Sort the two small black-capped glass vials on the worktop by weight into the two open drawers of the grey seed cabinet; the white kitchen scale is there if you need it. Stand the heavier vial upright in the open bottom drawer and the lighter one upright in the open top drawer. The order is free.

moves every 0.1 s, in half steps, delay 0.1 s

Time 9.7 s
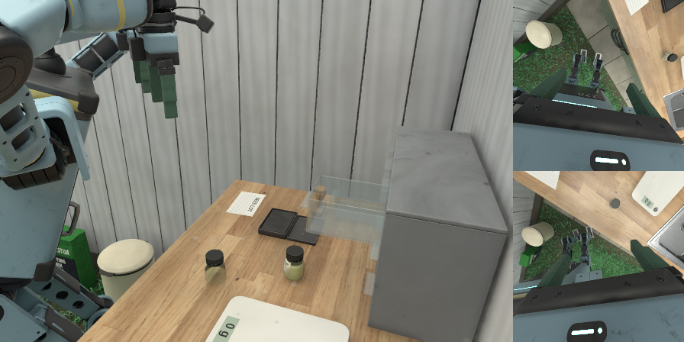C525 R457547418499600500541500409110e423512351 L432549478500600500541500409110e409518547

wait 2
R503504495500504500500
R507508486501508498500
R510512478499512497500
R516518470499516497500e492514485
R519526465499520497500e488520479
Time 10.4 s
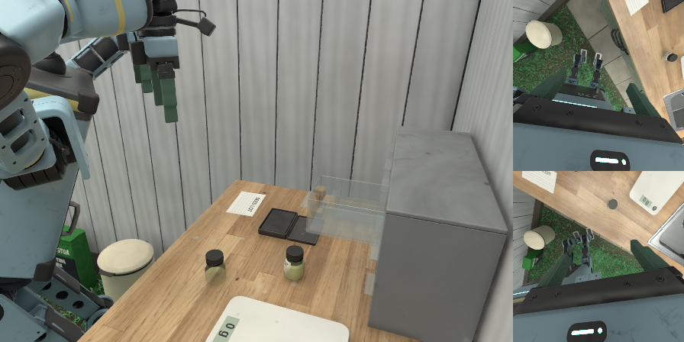C525 R459548415500600500536500407110e423514349 L432549478500600500541500409110e409518547

R520532459498524495500e491528473
R521538452498526495500e491534472
R522544450498528495500e492540470
R522550453497530496500e494542471
R522558455499530497500e496548471
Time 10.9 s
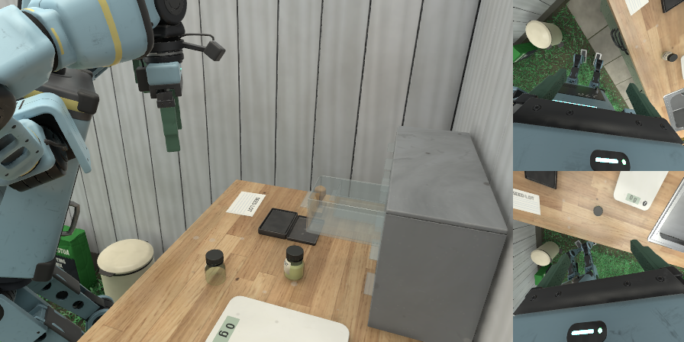C525 R465558403504600498513498401110e421523342 L432549478500600500541500409110e409518547

R520564459499530497500
R518566462498528495500
R516568470498526495500
R514572480497524496500e511556481
R514572489497520496500e518558486
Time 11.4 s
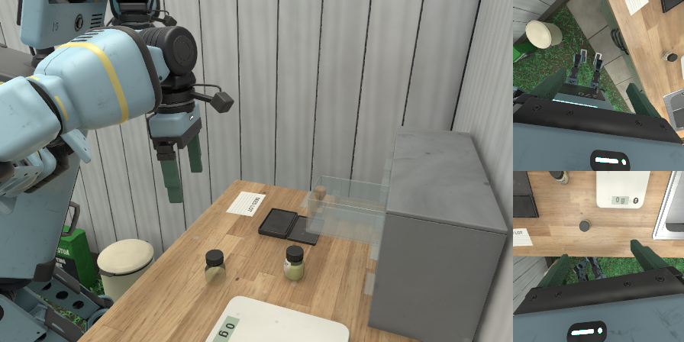C525 R470575393507600496486497401110e421538334 L432549477500600500541500409110e409518547

R513570500498518495500e520558490
R512566508498516495500e526554497
R511560514498512495500e527550500
R508556520499508493500e526552501
R508548524500506491500e526542506
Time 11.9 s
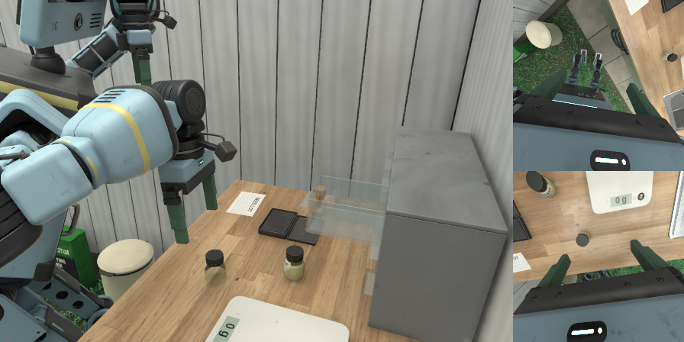C525 R473594393510599493470496405110e428553332 L432549478500600500541500409110e409518547

R507542528499506493500e531534510
R504538529499504493500e531530510
R505532527499502493500e524528509
R504524524500502491500
R501518521
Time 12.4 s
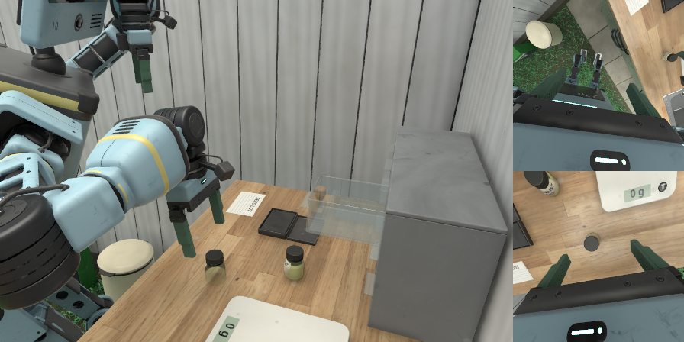C525 R475605400517598492465498406110e435563335 L432549478500600500541500409110e409518547

R500512518500500496500
R502510514
R501506507501500498500
hold
hold
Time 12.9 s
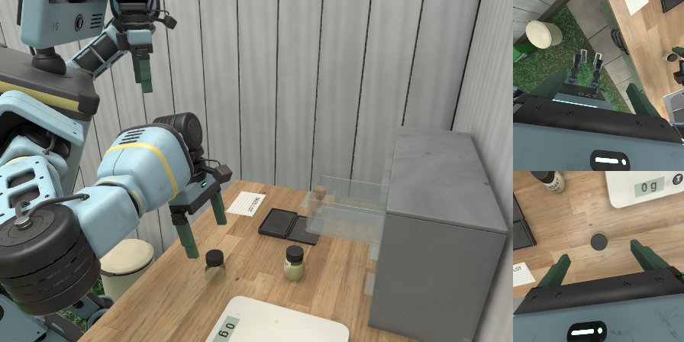C525 R475609405521598492464500407110e439567337 L432549478500600500541500409110e409518547

hold
R505526498500500500462 L511500505
R512552494 L524500509
R512566493 L540500515e496498503
R512566493 L547500518e492490503
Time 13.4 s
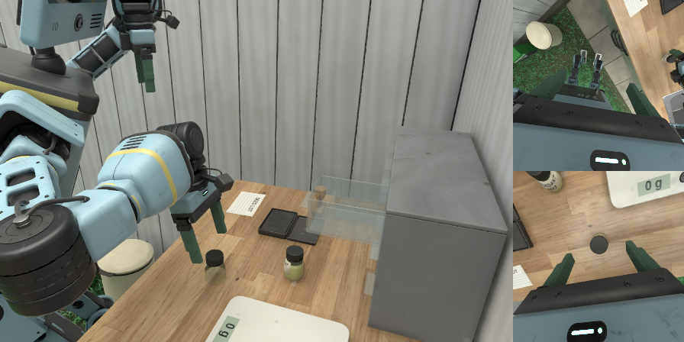C525 R476615404521598492464500407087e438567336 L434549479500600500541500409110e410519547

R512556493 L541500517e496494500
R509542495 L530500512
R504524497501498498500 L514502507
L504500502
R498498499500500500500
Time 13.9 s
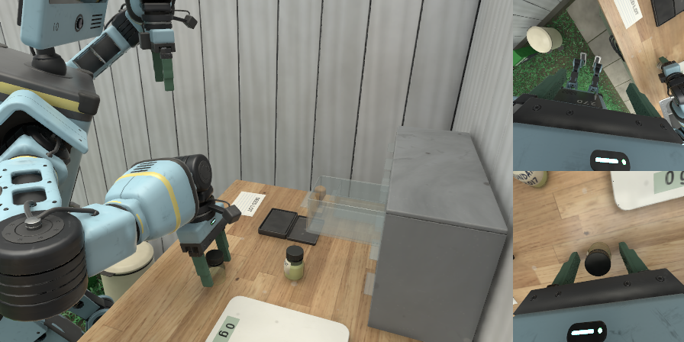C525 R479628403521597492465500406072e437568336 L443549483500600500541500409110e409518547

R499498502
hold
R500500500500500500460
R500500500500500500460
R500500500500500500460
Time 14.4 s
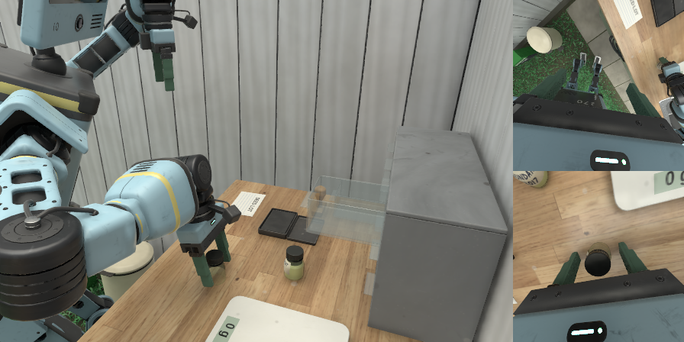C525 R479628403521597492465500406064e437568336 L443549483500600500541500409110e409518547

R500500500500500500460
R500500500500500500490
R500500500500500500490
R500496500500500500490
R499476502
R502450501
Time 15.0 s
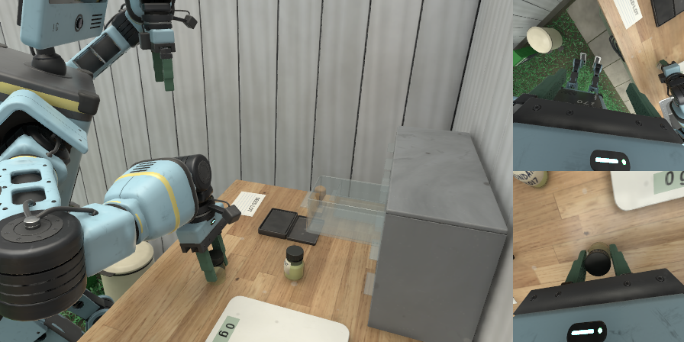C525 R479628403521597492465500406040e437568336 L443549483500600500541500409110e409518547

R513426500
R528412498
R538408496
R545410495
R547410494
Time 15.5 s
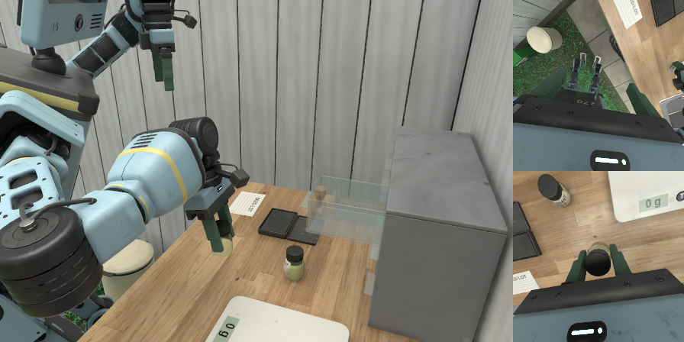C525 R484608402521597492465500406040e440569338 L443549483500600500541500409110e409518547

R548414492e551512538
R543430494e536484526
R536446495e522466515
R531452495e516462512
R536448495e515460511
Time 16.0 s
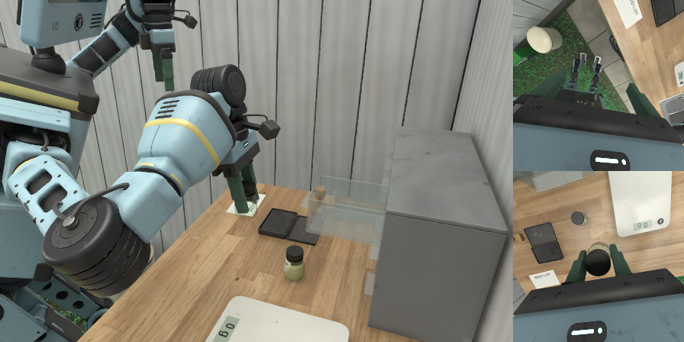C525 R496587401521597492465500406040e451568346 L443549483500600500541500409110e409518547

R543444494e515452514 L500498500
R548442492e516452517
R559442488e519454525 Le500500500
R574444484e526458534
R587454480e528458540
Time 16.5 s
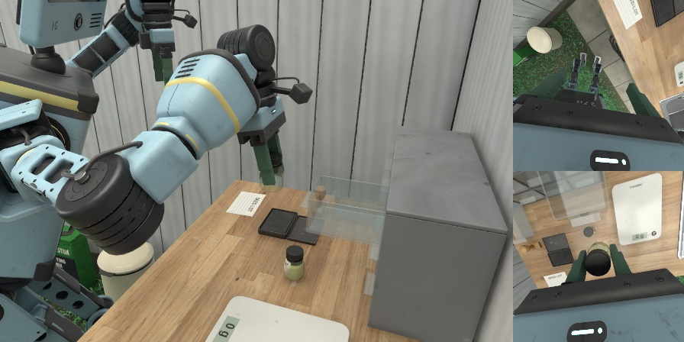C525 R509572399521597492465500406040e456556351 L443549483500600500541500409110e409518547

R594466476e527460542
R589482476e527472542
R579494478
R567504481
R552514483
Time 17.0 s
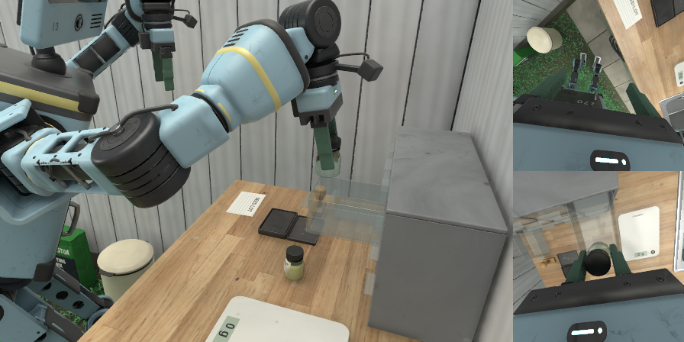C525 R533564394521598492465500406040e463547363 L443549483500600500541500409110e409518547

R534512490
R513506495
hold
hold
R500524500
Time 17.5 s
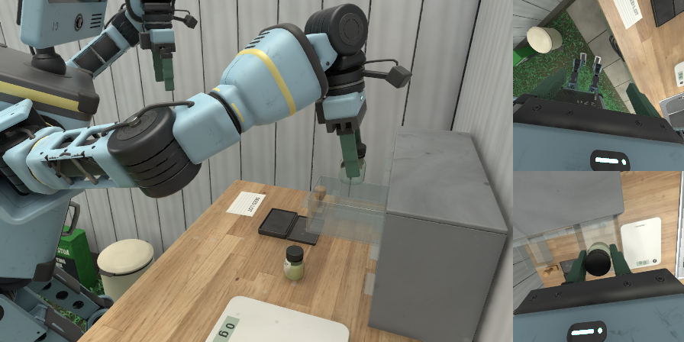C525 R540566391522597492465500406040e466546367 L443549483500600500541500409110e409518547

R500550500
R499566497
R501566498
R501558498
R498546499
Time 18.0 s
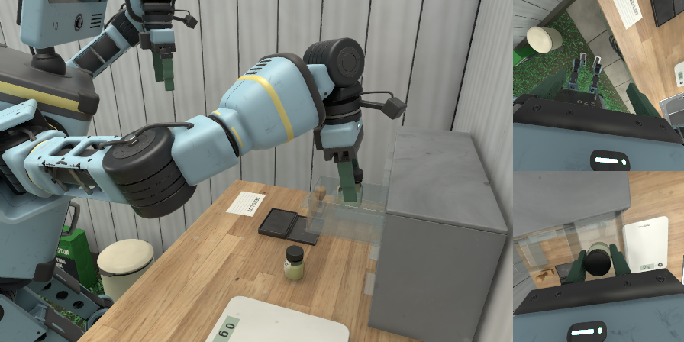C525 R540579391522597492465500406040e464553362 L443549483500600500541500409110e409518547

R498534499
R500524500
hold
R500504500
hold
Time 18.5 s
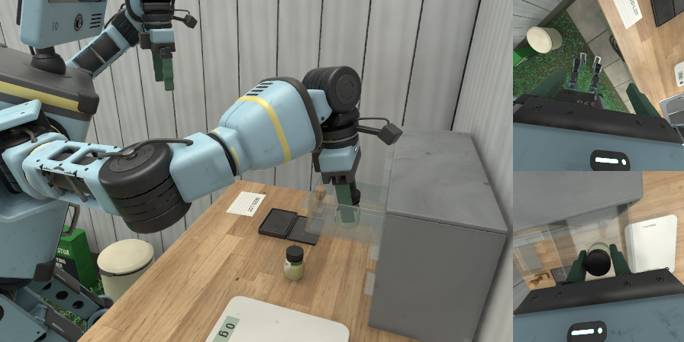C525 R540587391522597492465500406040e463556360 L443549483500600500541500409110e409518547

hold
R500504500499500502511
hold
hold
hold
R497486501
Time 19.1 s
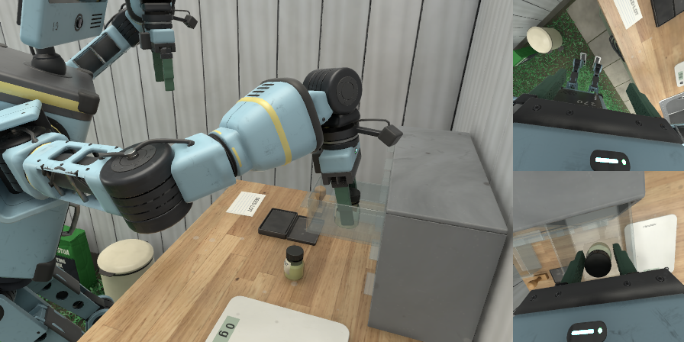C525 R540587391521597492465499406051e464556360 L443549483500600500541500409110e409518547

R493464501
R489440504
R486418507
R471422515500500496500
R452444526496500489500
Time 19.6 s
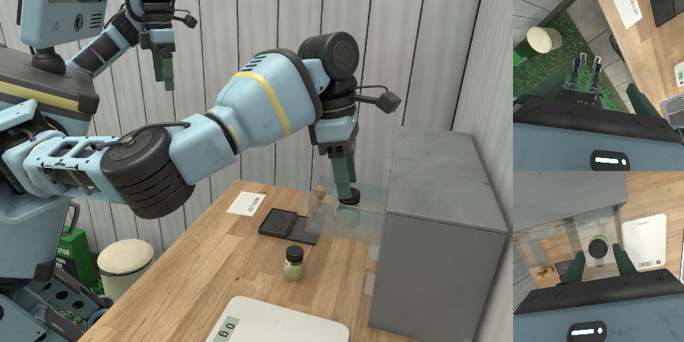C525 R537573392522597492465500406051e464552362 L443549483500600500541500409110e409518547

R436480531493500486500
R428516539493500483500e464516454
R431548538493500483500e467522458
R440566538493500483500e471526464
R450580534494500484500
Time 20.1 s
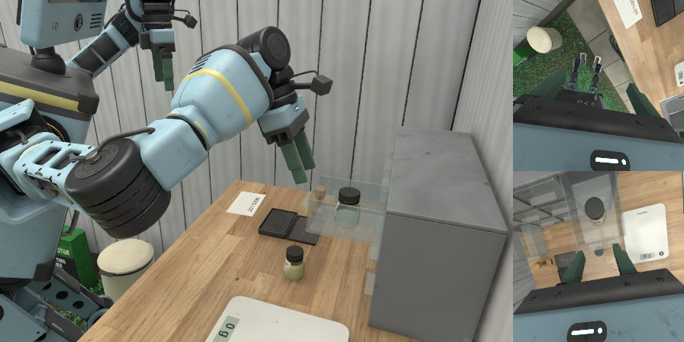C525 R520574401537592486465500406051e457553353 L443549483500600500541500409110e409518547

R459586529494500484500
R469590523493500486500
R477592520495500487500
R485588517495500487500
R489580513494500488500
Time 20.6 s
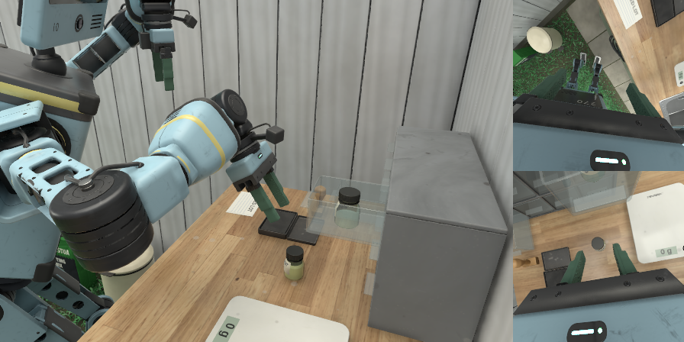C525 R510598408550584481465500406051e453561348 L443549483500600500541500409110e409518547

R497566507497500492500
R505554503498500495500
R508536497
R505516498
hold
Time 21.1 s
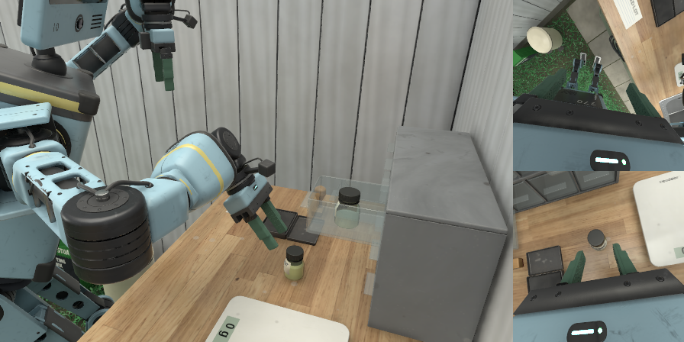C525 R510613409555581479465500407051e453566348 L443549483500600500541500409110e409518547

hold
hold
R515518496500500500521
R529538490
R537550487e505508504
R537552487e507504508
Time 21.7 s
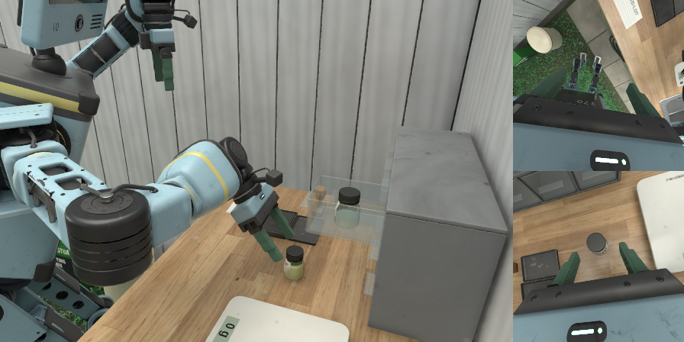C525 R514618407555581479464499407072e454567348 L443549483500600500541500409110e409518547

R531544491
R524534492
R513518495
hold
hold
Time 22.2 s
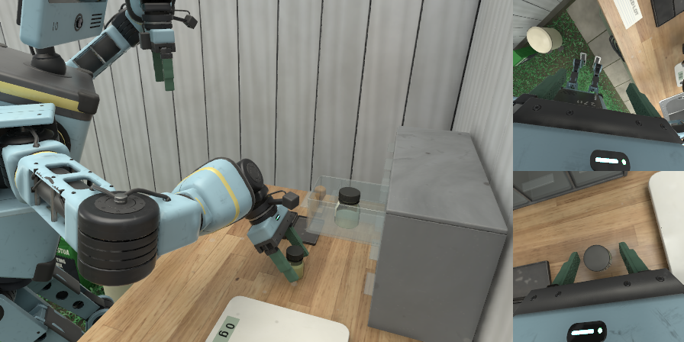C525 R521627405555581479465500406072e455569350 L443549483500600500541500409110e409518547

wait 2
R500500500500500500460
R500500500500500500460
R500500500500500500460
R500500500500500500460
R500500500500500500460
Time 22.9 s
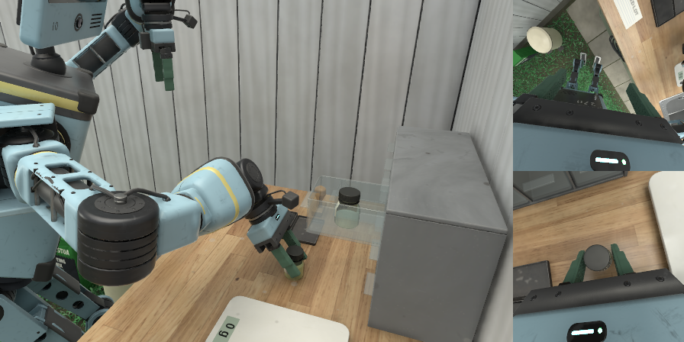C525 R521627405555581479465500406041e455569350 L443549483500600500541500409110e409518547

hold
R497490505
R491470514
R500454533
R521452559
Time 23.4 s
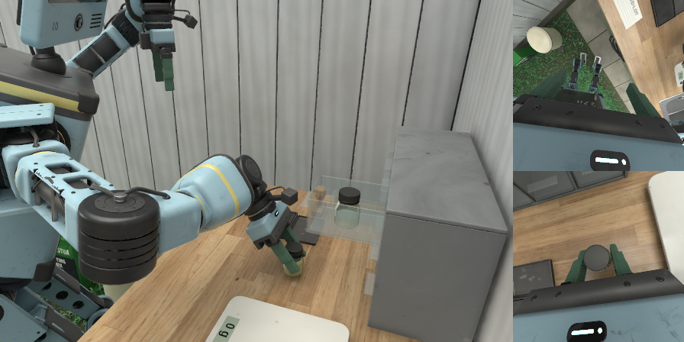C525 R520624407555581479465500406041e456568350 L443549483500600500541500409110e409518547

R540456574500500500500
R551462580
R555466580
R557466580e548482581
R558470579e543482585
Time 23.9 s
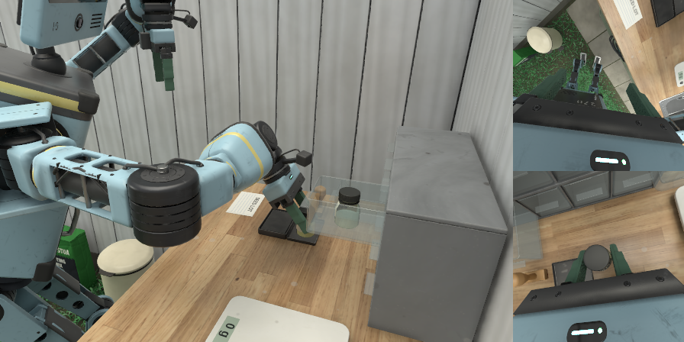C525 R530613426555581479465500406041e469565367 L443549483500600500541500409110e409518547

R559470580e539484590
R558474579
R562472579
R563476577
R563480577
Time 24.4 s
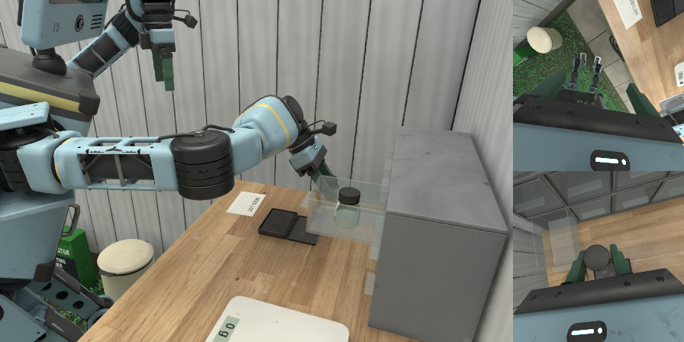C525 R546606448554581479465499407041e478561393 L443549483500600500541500409110e409518547

R563486568
R562492556
R557500538
R549506519
R534508503
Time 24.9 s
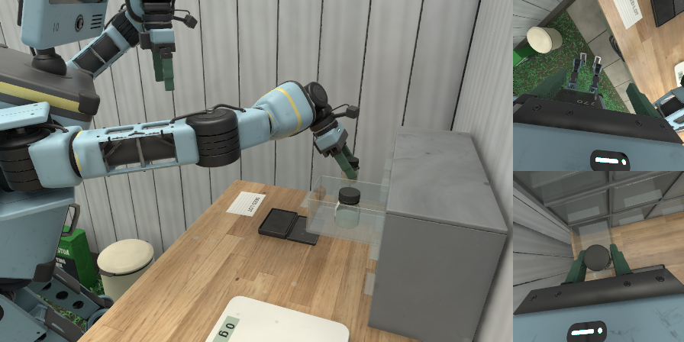C525 R563603466554581479465499407041e479560422 L443549483500600500541500409110e409518547

R516506499
hold
R501500498
hold
R501512498
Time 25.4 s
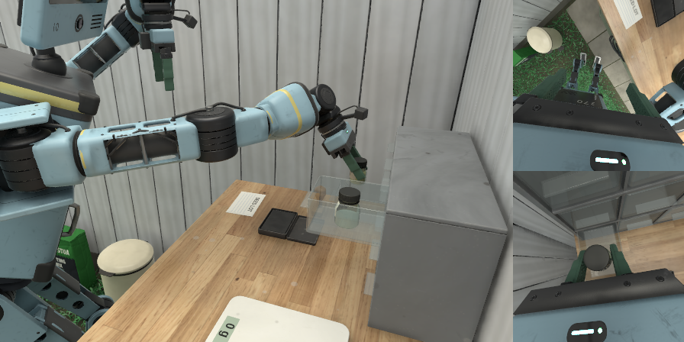C525 R567604466555581479465500406041e477561428 L443549483500600500541500409110e409518547

R501536498
R503556499
R502566501
R502562501
R502552501
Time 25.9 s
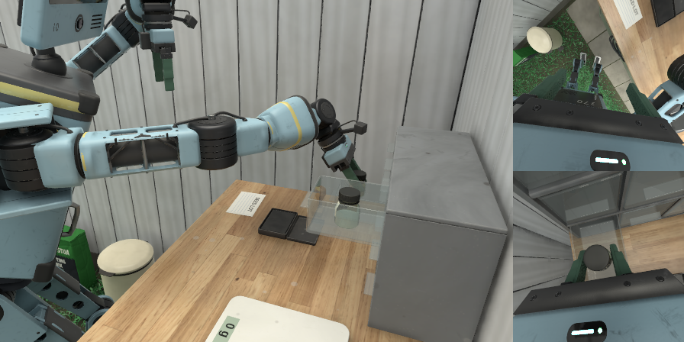C525 R567615466555581479465500406041e478567429 L443549483500600500541500409110e409518547

R500538500
R500528500
R500514500
hold
hold
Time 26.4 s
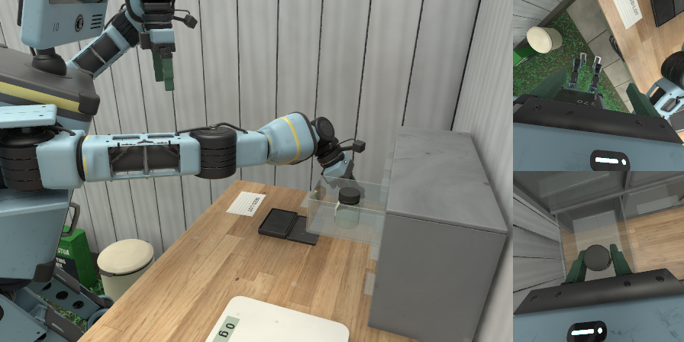C525 R567625466555581479465500406041e477572430 L443549483500600500541500409110e409518547

R500500500
hold
R499502502
R499504502
R500504500
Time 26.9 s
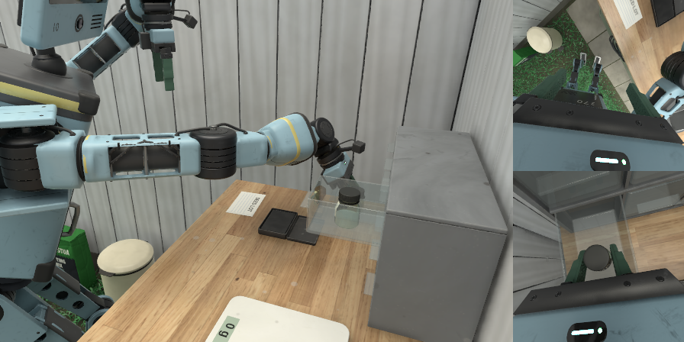C525 R567625466555581479465500406041e477572430 L443549483500600500541500409110e409518547

hold
hold
R500506500500500500510
hold
hold
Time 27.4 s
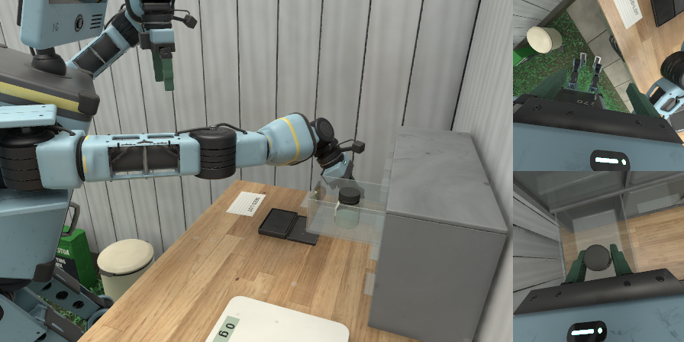C525 R567625466555581479465500406048e477572430 L443549483500600500541500409110e409518547

hold
R492486503
R481464507
R470442512
R459426516
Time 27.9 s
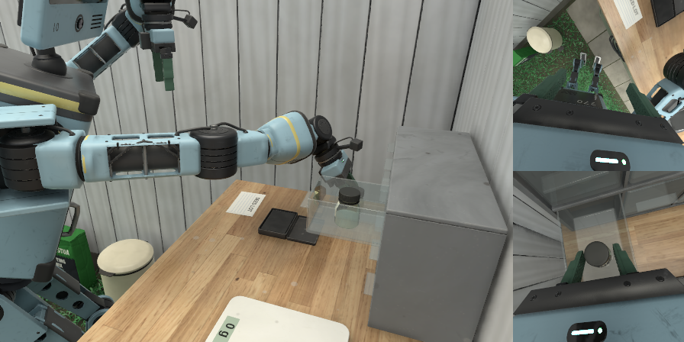C525 R565622467555581479465500406051e478570427 L443549483500600500541500409110e409518547

R452422517
R454426518
R459438516
R467450513
R478466509
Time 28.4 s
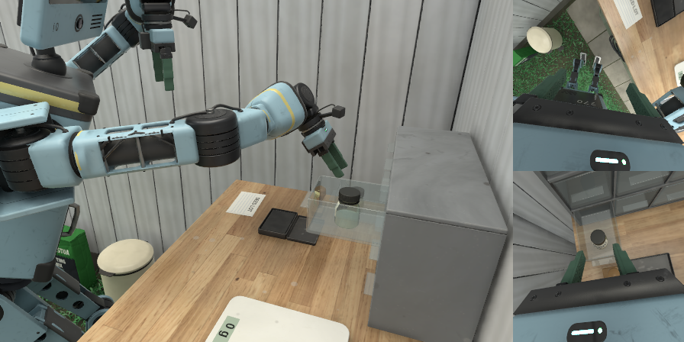C525 R554603471556580479465500406051e479560419 L443549483500600500541500409110e409518547

R491486505
hold
hold
hold
hold
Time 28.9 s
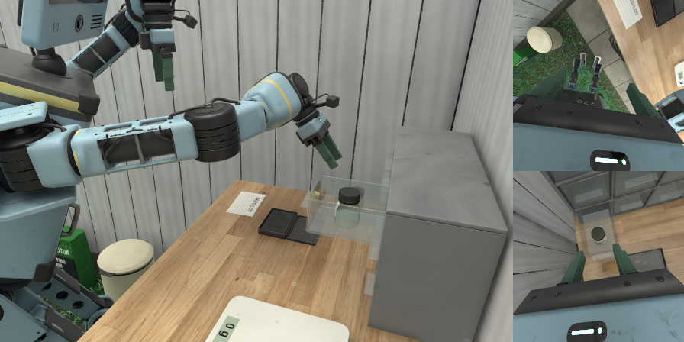C525 R551598472555581479465500406051e479557419 L443549483500600500541500409110e409518547

hold
hold
hold
hold
hold
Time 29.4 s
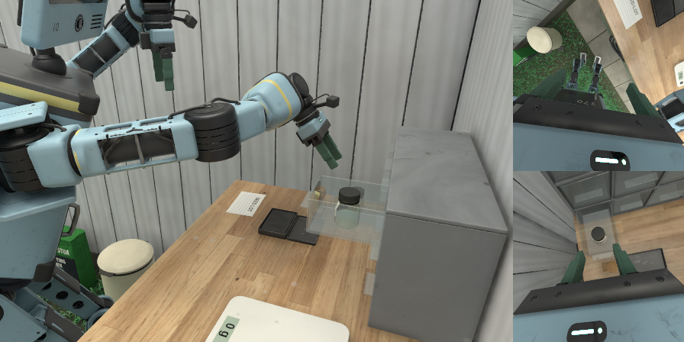C525 R551598472555581479465500406051e479557419 L443549483500600500541500409110e409518547

hold
hold
hold
hold
hold
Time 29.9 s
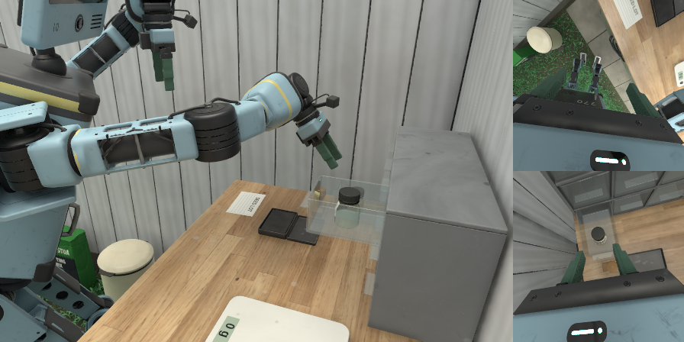C525 R551598472555581479465500406051e479557419 L443549483500600500541500409110e409518547

done
